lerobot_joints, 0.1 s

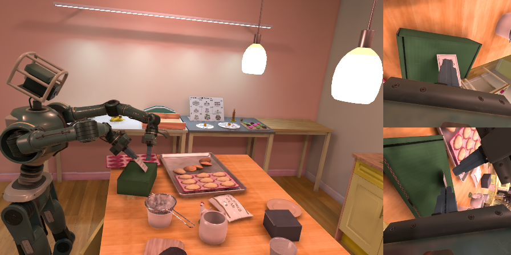R joints 110 17 -107 113 -125 87 19, 506 -37 148, 75 -12 -65, 64 -10 76, 0. L joints 104 7 -107 51 -48 75 28, 576 -21 139, -7 -42 -90, -15 -89 43, 0. Torso joints 483. Base. Camera 618 -1437 730, 12 95 -28, 99 -10 8
{"right_j1.pos": 109.6, "right_j2.pos": 17.0, "right_j3.pos": -106.6, "right_j4.pos": 113.0, "right_j5.pos": -125.1, "right_j6.pos": 87.0, "right_j7.pos": 19.0, "right_grip.pos": 0, "left_j1.pos": 103.5, "left_j2.pos": 7.3, "left_j3.pos": -106.7, "left_j4.pos": 50.8, "left_j5.pos": -48.0, "left_j6.pos": 74.6, "left_j7.pos": 27.8, "left_grip.pos": 0, "t1.pos": 483.1, "forward.pos": 0.0, "left.pos": 0.0, "turn_left.pos": 0.0}

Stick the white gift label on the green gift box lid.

{"right_j1.pos": 107.1, "right_j2.pos": 16.3, "right_j3.pos": -108.5, "right_j4.pos": 114.0, "right_j5.pos": -128.2, "right_j6.pos": 86.8, "right_j7.pos": 21.5, "right_grip.pos": 4, "left_j1.pos": 102.8, "left_j2.pos": 5.8, "left_j3.pos": -106.8, "left_j4.pos": 50.7, "left_j5.pos": -48.3, "left_j6.pos": 73.3, "left_j7.pos": 28.7, "left_grip.pos": 0, "t1.pos": 483.1, "forward.pos": 0.0, "left.pos": 0.0, "turn_left.pos": 0.0}
